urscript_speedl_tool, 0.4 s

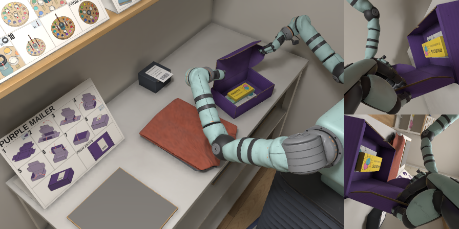R 409 954 1324, -77 57 28, -37 -5 -93, 0, tips 14 36 101, 17 46 103, 4 50 103. L 179 955 1151, -6 57 82, -99 5 -10, 0, tips 14 -36 101, 18 -46 102, 4 -50 103. Base. Camera 1140, 0 72 69, 100 0 0

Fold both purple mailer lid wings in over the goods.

speedl(in_tool([0.003, 0.022, -0.004, 0.19, -0.02, 0.08]), a=5) # right
rq_move(255) # right
set_thumb([0.000, 0.003, -0.002]) # right
set_index([0.000, -0.007, -0.004]) # right
set_middle([0.000, -0.005, 0.002]) # right
speedl(in_tool([0.003, -0.020, -0.005, -0.18, -0.01, -0.08]), a=5) # left
rq_move(255) # left
set_thumb([0.001, -0.004, -0.004]) # left
set_index([-0.001, 0.005, -0.004]) # left
set_middle([-0.001, 0.003, 0.000]) # left
set_base([0.000, 0.000, 0.000])
